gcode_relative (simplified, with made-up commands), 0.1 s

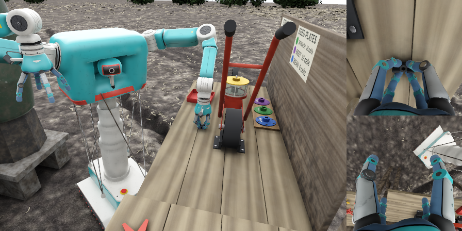R 318 -347 1017, 1 0 -100, 0 100 0, 126, tips 0 -73 123, 72 0 123, 0 72 123, -72 0 123. L 485 260 733, 1 0 -100, -18 -98 0, 13, tips 0 14 123, 16 0 123, 0 -12 124, -11 0 124. Base. Camera 1101 -482 1302, -66 59 -47, 66 75 1

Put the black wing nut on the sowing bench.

T2 G91 G1 X0.0 Y0.0 Z0.0 A0.0 B0.0 C0.0 S16.6
T2 M100 (thumb) 0.0 1.5 0.2
T2 M100 (index) 1.5 0.0 0.1
T2 M100 (middle) 0.0 -1.5 0.1
T2 M100 (ring) -1.4 0.0 0.1
